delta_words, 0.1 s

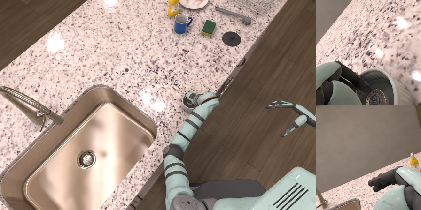R 388 736 268, -89 38 -26, -31 -8 95, 81, tips 13 -10 103, 18 89 104, 3 90 105. L 174 1161 525, 0 100 0, 70 0 -71, 19, tips 12 -17 104, 13 -60 105, 5 -38 53. Camera 1190, 0 92 40, 100 0 0

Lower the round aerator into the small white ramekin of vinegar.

R right 0 tipaway 0 L right 0 close 15t500501500i499497500m500501506
